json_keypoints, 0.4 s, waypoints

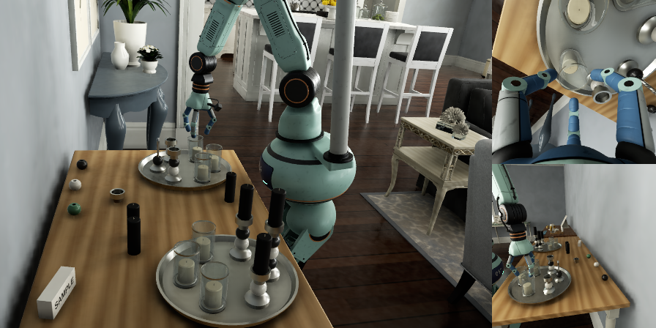R 285 -176 124, 4 0 -100, 98 17 4, 60, tips 0 -38 146, 32 19 146, -33 19 147. Base. Camera 488 1328 650, -24 -89 -39, -97 22 9
{"arm": {"points": [279.8, -175.6, 244.4, 245.8, -183.0, 122.8, 324.3, -169.3, 126.2], "thumb": [0.0, -38.2, 146.4], "index": [32.1, 18.8, 146.4], "middle": [-33.2, 18.9, 146.5]}, "base": [0.0, 0.0, 0.000]}

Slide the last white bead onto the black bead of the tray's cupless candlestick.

{"arm": {"points": [346.8, -140.0, 290.7, 316.9, -147.1, 169.1, 388.7, -134.0, 172.6], "thumb": [0.0, -35.7, 147.0], "index": [30.6, 17.4, 146.4], "middle": [-30.6, 17.8, 146.6]}, "base": [-0.2, 0.2, 0.000]}
